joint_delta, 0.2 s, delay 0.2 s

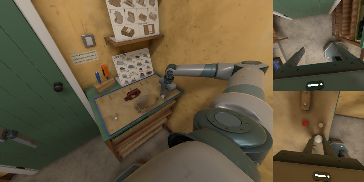R joints 67 86 -85 113 81 -74 -61, 433 -542 33, 0 0 -100, -100 1 0, 35. L joints 74 63 -71 122 87 -98 57, 496 344 142, 0 0 -100, 0 -100 0, 128. Torso joints 733. Base. Head -34 44. Camera 122 -47 621, 59 -40 -70, -56 -83 0

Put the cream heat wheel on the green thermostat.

R563474531570528405587489 L500500500499500500499500 B500500500
